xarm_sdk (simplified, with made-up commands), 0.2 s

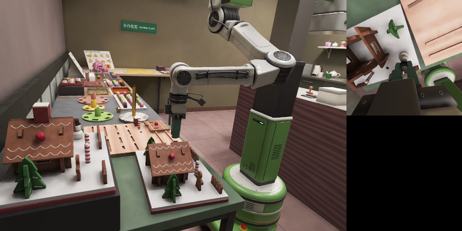R 614 205 91, 0 0 -100, -26 -97 0, 18. Base. Camera 927 889 404, -38 -87 -31, -92 38 7
arm.set_servo_cartesian([614.3, 204.6, 91.4, -179.9, -0.1, -15.1])
arm.set_gripper_position(159)
base.move(0.0, 0.0, 0.0)

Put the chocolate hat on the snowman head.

arm.set_servo_cartesian([614.1, 204.4, 81.5, -179.8, 0.0, -15.1])
arm.set_gripper_position(141)
